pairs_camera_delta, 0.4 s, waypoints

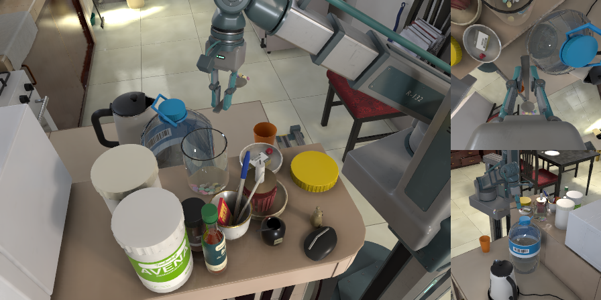R -8 -109 734, -8 78 62, -93 -28 24, 13. Base. Camera 842, -4 -69 -72

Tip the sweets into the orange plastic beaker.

position x=+29 y=+27 z=+84 rotation rx=+0.1 ry=+3.1 rz=+0.7 grip=-13 | base forward=+0 left=+0 turn_left=+0.0
